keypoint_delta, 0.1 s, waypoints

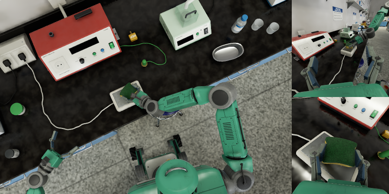R -108 1314 284, -66 55 51, 61 0 79, 73. L -383 1160 25, 54 7 84, 83 -18 -53, 116. Base. Camera 1389, -1 98 19, 100 1 0

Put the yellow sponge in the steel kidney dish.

R519502495502501506498501497 L501500500499499500499499500 B500499500
